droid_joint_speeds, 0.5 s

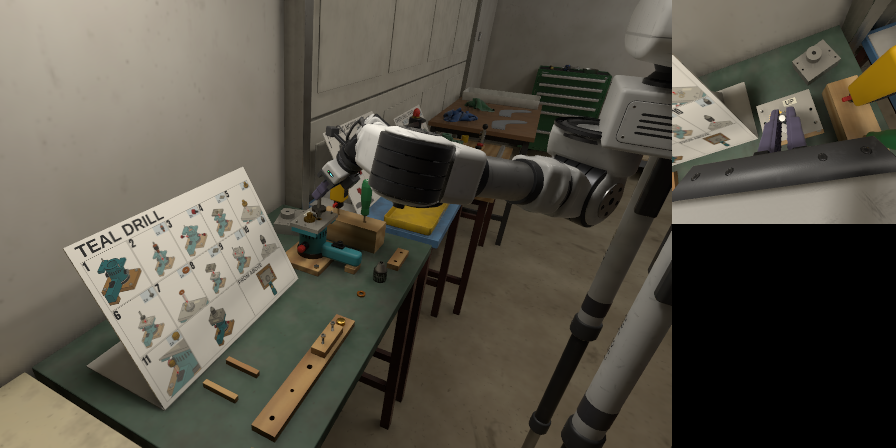R joints -60 103 93 126 118 65 -73, 767 -31 192, 61 -4 -79, -6 -100 0, 9. Torso joints 669. Base. Camera 302 756 593, 41 -78 -47, -87 -49 5

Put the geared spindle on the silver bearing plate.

[0.01, -0.03, 0.05, 0.00, 0.06, -0.01, -0.02, 1.00, 0.000, 0.000, 0.000, 0.000]
